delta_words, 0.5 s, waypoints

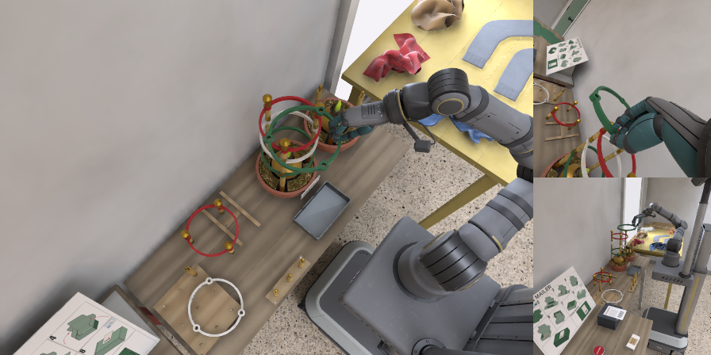R 144 668 371, -31 95 2, -95 -31 5, 3, tips 13 31 104, 20 46 106, 5 47 105. Base. Camera 1106, -1 92 39, 100 2 0

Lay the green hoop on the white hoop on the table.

R left 119 down 105 near 133 ccw 25 close 3t501509497i498494498m500495498 B500500500
